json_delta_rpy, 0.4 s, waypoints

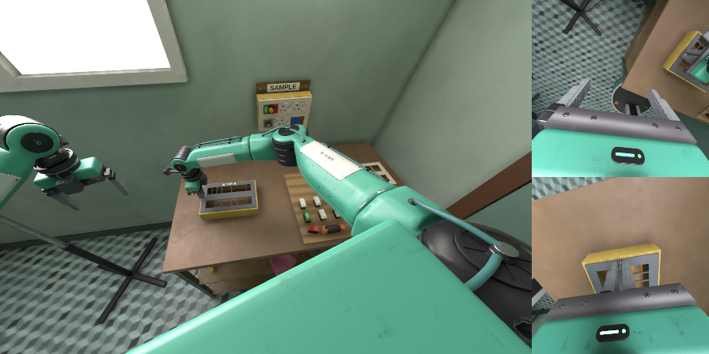R 653 40 82, 0 0 -100, 96 -29 0, 8. L 579 278 295, 0 0 -100, 0 -100 0, 110. Base. Head -24 49. Camera 128 -30 713, 60 -27 -75, -41 -91 0

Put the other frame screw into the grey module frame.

{"right": {"position": {"x": 0.8, "y": -0.6, "z": -8.1}, "grip": 0.06}, "left": {"position": {"x": 0.2, "y": -0.1, "z": 0.0}, "rotation": {"roll": 0.0, "pitch": -0.1, "yaw": 0.0}}, "head": {"pan": 0.1, "tilt": 0.1}}
